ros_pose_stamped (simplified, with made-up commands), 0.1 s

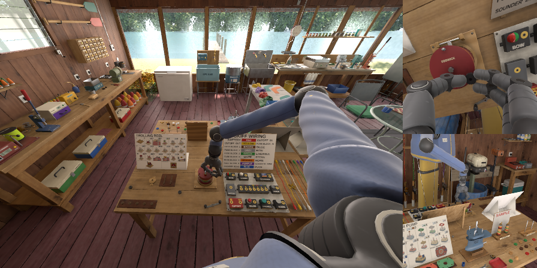R 634 -311 117, 7 2 -100, -70 -71 -6, 12, tips 0 -18 159, 15 16 161, -15 17 160. Base. Camera 137 -40 936, 72 -28 -63, -37 -93 0
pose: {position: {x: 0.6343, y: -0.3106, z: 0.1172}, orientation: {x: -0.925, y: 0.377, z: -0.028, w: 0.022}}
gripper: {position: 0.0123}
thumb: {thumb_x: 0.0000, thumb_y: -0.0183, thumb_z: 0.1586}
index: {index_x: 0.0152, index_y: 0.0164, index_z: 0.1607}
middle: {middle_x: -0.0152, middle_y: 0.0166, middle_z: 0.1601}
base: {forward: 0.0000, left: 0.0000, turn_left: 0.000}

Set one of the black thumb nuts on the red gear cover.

pose: {position: {x: 0.6348, y: -0.3103, z: 0.1117}, orientation: {x: -0.925, y: 0.377, z: -0.028, w: 0.022}}
gripper: {position: 0.0000}
thumb: {thumb_x: 0.0000, thumb_y: -0.0072, thumb_z: 0.1517}
index: {index_x: 0.0152, index_y: 0.0054, index_z: 0.1538}
middle: {middle_x: -0.0152, middle_y: 0.0076, middle_z: 0.1551}
base: {forward: -0.0001, left: 0.0000, turn_left: 0.000}
